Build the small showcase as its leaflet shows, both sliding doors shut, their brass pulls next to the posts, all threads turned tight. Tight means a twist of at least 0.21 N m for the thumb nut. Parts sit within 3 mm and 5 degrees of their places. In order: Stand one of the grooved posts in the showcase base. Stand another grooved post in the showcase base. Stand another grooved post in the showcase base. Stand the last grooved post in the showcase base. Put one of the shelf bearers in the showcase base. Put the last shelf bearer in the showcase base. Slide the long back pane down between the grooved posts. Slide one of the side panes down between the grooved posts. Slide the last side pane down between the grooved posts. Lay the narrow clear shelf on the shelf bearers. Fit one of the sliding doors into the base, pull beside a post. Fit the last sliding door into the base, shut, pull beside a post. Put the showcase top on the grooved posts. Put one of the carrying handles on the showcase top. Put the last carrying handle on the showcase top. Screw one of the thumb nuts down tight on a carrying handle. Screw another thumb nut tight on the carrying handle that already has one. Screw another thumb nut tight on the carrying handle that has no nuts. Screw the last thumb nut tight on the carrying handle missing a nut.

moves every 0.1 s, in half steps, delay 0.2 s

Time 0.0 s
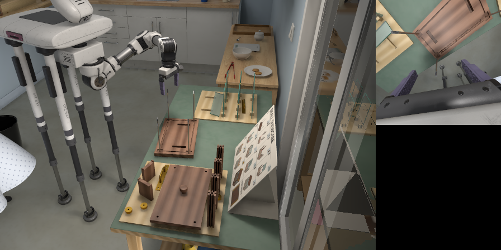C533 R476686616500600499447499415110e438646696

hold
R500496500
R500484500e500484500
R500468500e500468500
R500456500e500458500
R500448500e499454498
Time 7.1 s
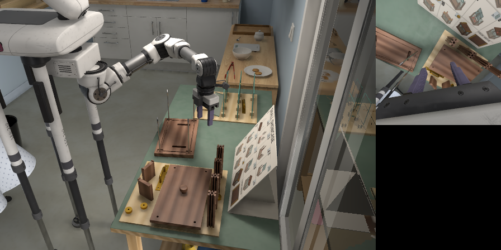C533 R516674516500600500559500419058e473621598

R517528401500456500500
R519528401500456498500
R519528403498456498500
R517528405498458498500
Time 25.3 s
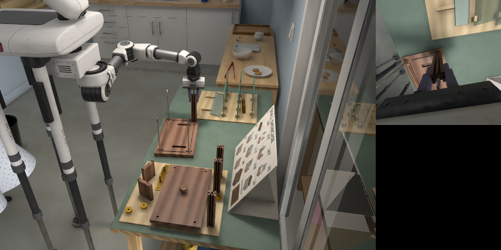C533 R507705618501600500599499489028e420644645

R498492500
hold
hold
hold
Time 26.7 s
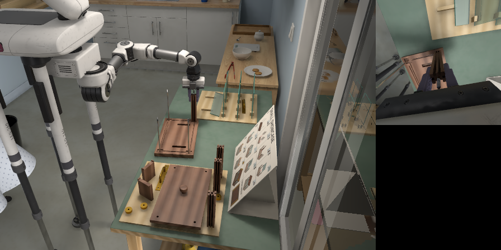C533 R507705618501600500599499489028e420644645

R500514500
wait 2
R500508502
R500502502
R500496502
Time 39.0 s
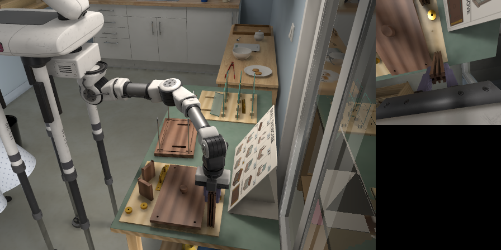C533 R519708444501600500598499480028e483643528

R486440579502498500500
R483450593
R481454599500498502500
R480454601
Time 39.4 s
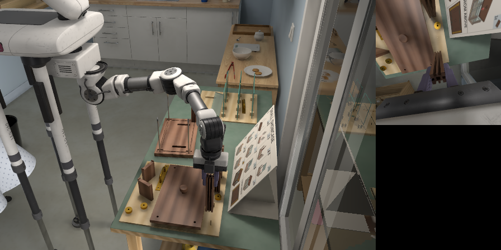C533 R517695454501600499598498481028e485635540

R480454601502498502500
R482454601502496502500
R482454601
R482454601
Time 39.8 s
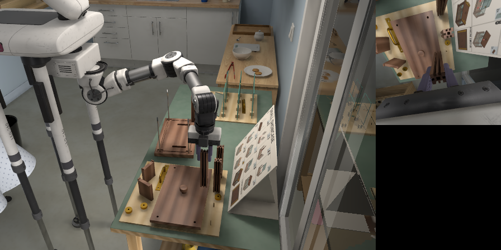C533 R513686473501600499598499482028e485627563

R482456601502498500500e477500591
R482454601500496500500e473508592
R482454601e463496590
R480454603502498502500
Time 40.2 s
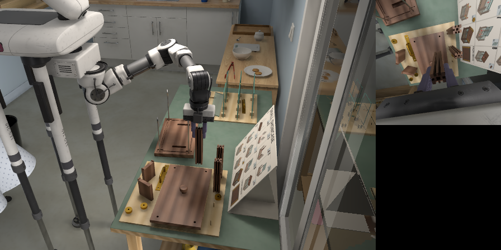C533 R509675497501600499599499485028e480623584

R480454601502498502500
R481456599
R484454601500498502500
R482454601
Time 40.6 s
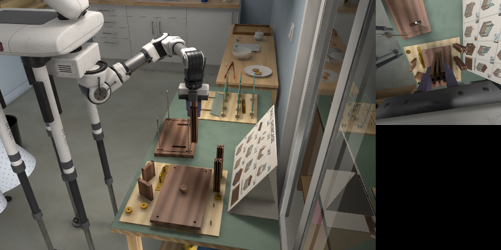C533 R504665519501600499599499487028e470621603

R483458591502498500500e439486557
R486466577502496500500e442482545
R491486553e462492530
R496504528
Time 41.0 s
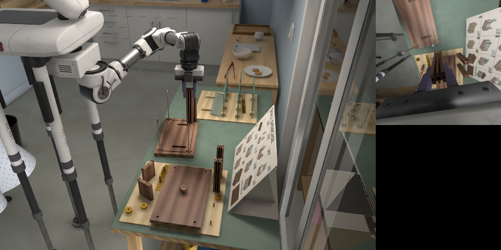C533 R501655541501600499599499488028e457619617

R499506512
hold
R500500500
hold
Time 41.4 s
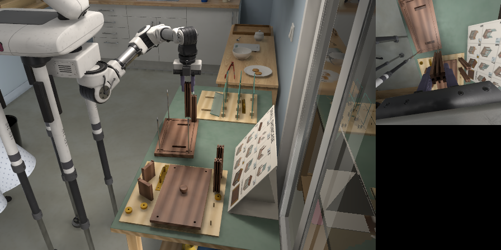C533 R500654548500600500599500489028e452618622

hold
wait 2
R500504500
R500508500498500500500
R500510500
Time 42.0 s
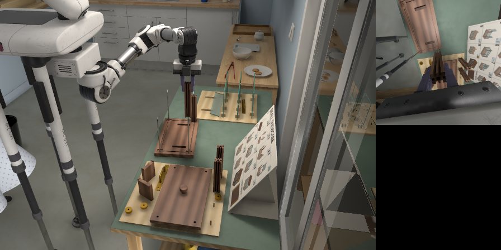C533 R499654548501600500599499489028e452618622

R500510500
R500510500
R500508500
R500508500
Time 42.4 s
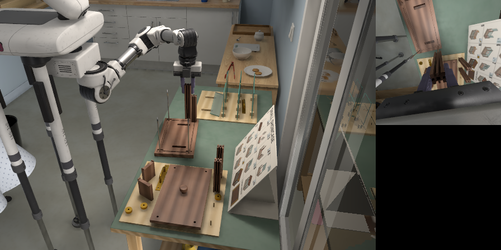C533 R500656548501600499599499489028e452620623

R500508500
hold
hold
hold
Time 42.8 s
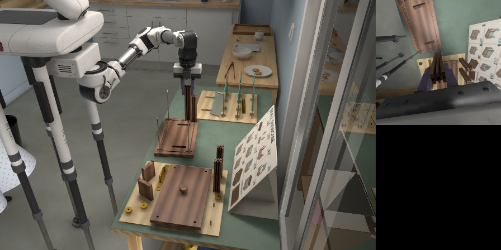C533 R500658548500600499599500489028e452621623

R500516500
R500536500
R500560500
R500578500
R500588500
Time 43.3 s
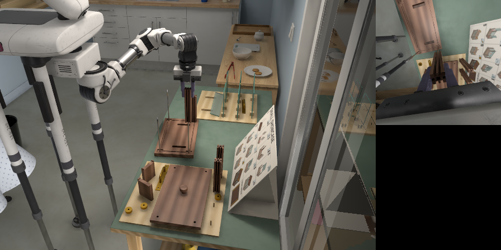C533 R499662548500600499599499489028e452622624

R500590500
R500592500
R500590500
R500584500
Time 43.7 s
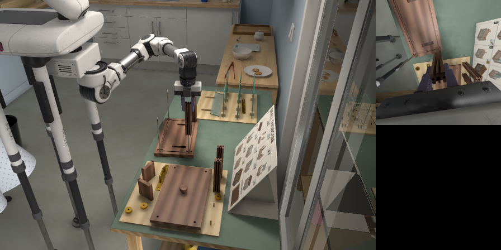C533 R499681548500600499599500489028e453631626

R500572500
R500552500
R498534500
R498516500
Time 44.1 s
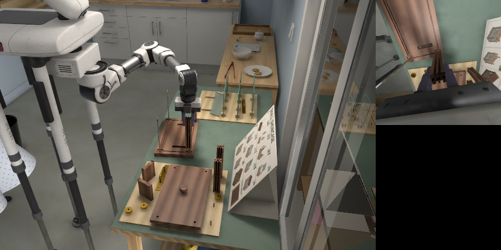C533 R499699548500600499599500489028e454639628

hold
hold
hold
hold
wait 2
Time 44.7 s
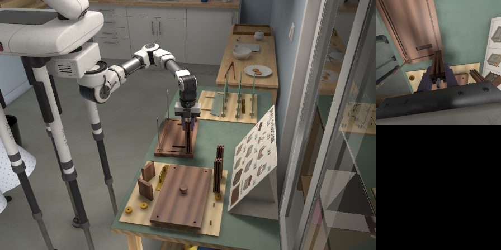C533 R499704548500600499599499489028e455642628

hold
R502502502
R500502502500498500500
hold
R500504500
R500506500
R500508500
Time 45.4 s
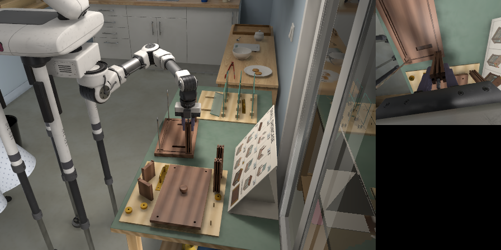C533 R499704548500600499599500490028e454642628

R500508500
R500508500
R500508500
hold
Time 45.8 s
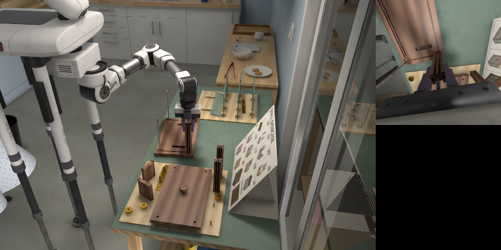C533 R499706548500600499599500490028e455642628

hold
R500500500
hold
hold
hold
R500500500500500500514
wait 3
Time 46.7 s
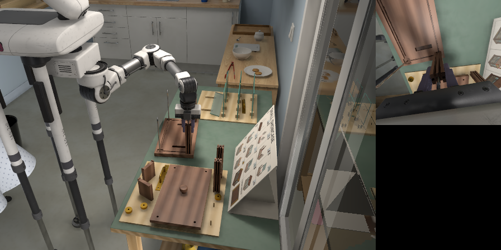C533 R499706548500600499599499490028e455643628

hold
hold
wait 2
R500484500
R500462500
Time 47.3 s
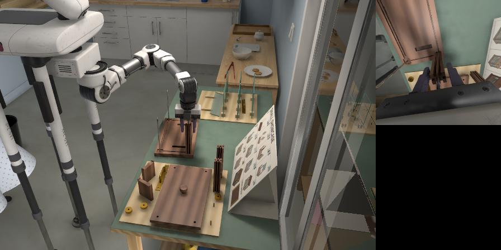C533 R499706548500600499599499490042e455643628

R502432500
R504412494
R514410471500502500500
R525424445500504500516
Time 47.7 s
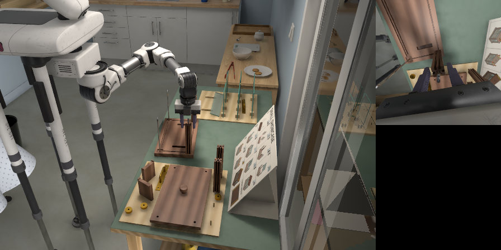C533 R499698548501600499600499490042e454639628

R536458420500504500500
R543494407500504500500
R547514401500504500500
R547522401500504500500
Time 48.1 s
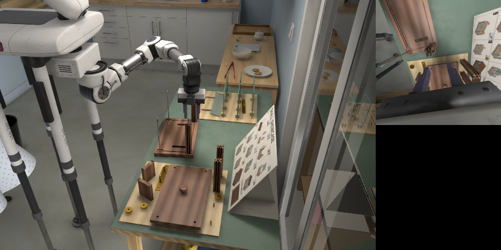C533 R504682537501600499599499488042e462630618

R547524401500506500500
R547524401500506498500
R546524399500504498500
R547524401498504498500
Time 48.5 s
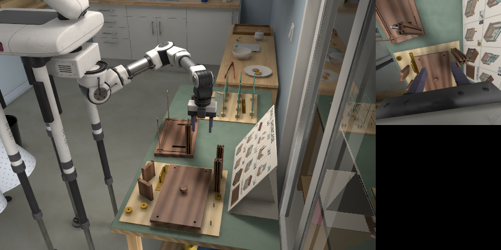C533 R514686516500600500599500485058e476631598

R543522411498504498500
R536520426500504498500
R523524453
R513524477
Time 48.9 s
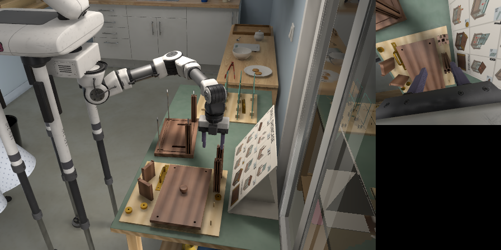C533 R524691495500600499598500481058e485635577

R506516494
R502506498498502500500
hold
hold
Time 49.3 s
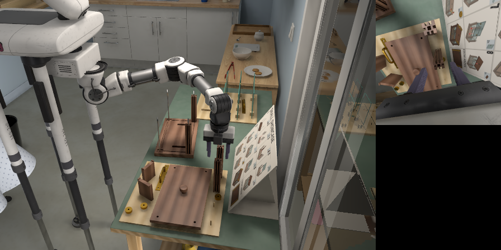C533 R527695488501600500598499480058e487637570

hold
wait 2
R500516500
R500534500
R500546500500498500500
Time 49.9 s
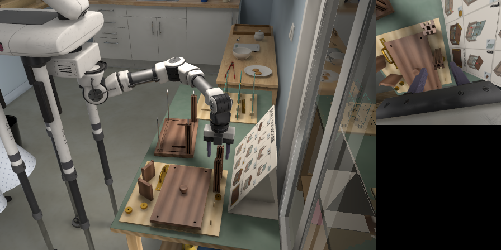C533 R527696488500600499598499480058e487638570

R502550500
R500544500
R500532500
R500518500
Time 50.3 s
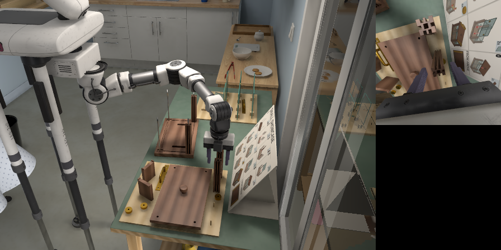C533 R527705488500600499598500480058e488642570

hold
hold
R500500500500500500460
R500500500500500500460
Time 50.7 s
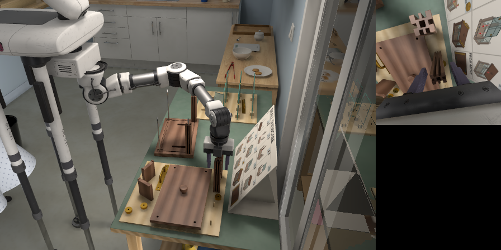C533 R527709488500600499598499480058e488644570

R500500500500500500460
hold
R500498500500500500460
R500500500500500500460
R500500500
hold
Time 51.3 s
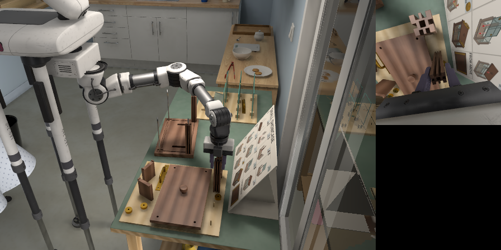C533 R527709488500600499598499480028e488644570

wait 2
R500482500
R500462500
R500436500
R500416500
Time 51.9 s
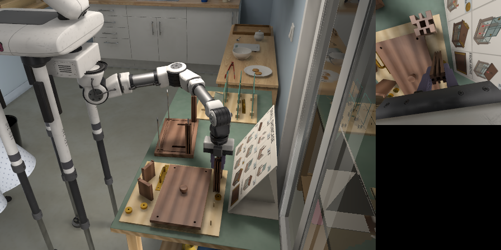C533 R527708488500600499598499480028e488644570

R500402500
R500398500
R500396500
R500398500
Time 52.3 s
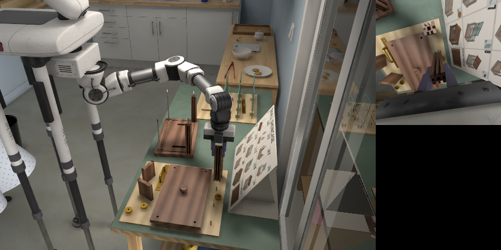C533 R528691488501600499598499480028e487635570

R500408500
R500424500
R500446500
R500464500
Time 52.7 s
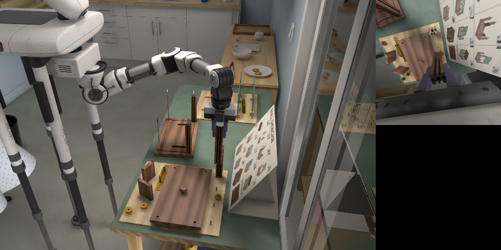C533 R528669488501600499598499481028e484625567

R500482500
hold
hold
hold
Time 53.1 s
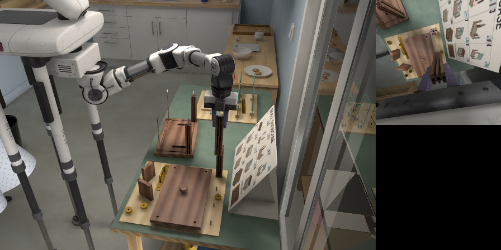C533 R528660488501600499598499481028e483621565

hold
B499502500
B495508499
B490516498
B486525498
B482531497
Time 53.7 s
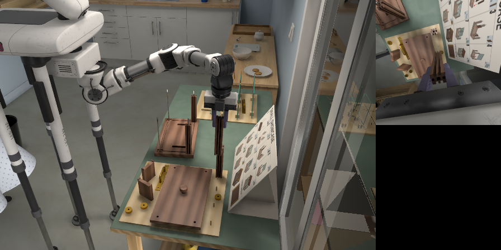C533 R527660489500600499598499481028e482621566

B480535496
B479536496
B479535496
B480533497
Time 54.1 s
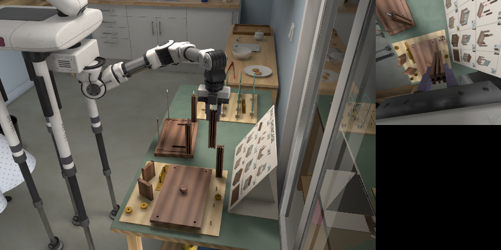C533 R523660500500600499598499480028e477621579

B484528497
B488521498
B493513499
hold
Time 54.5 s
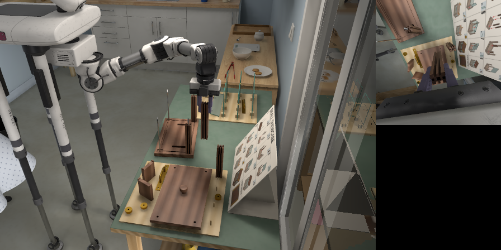C533 R515660516501600499598499479028e472621593

hold
hold
hold
hold
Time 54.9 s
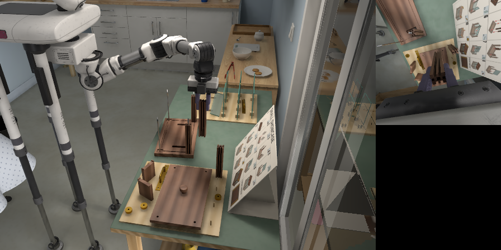C533 R514660519501600499598499478028e471621597

hold
hold
R492488505
R479476514500498500500
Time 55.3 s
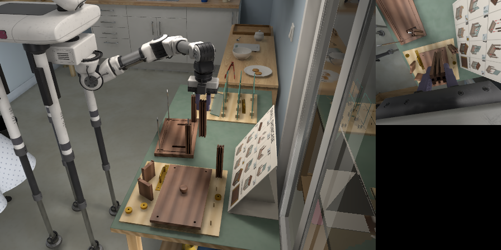C533 R514660519501600499598499478028e471621596

R454478532500496500500
R430486548500496500500
R416490559500496500500
R410490561500494502500
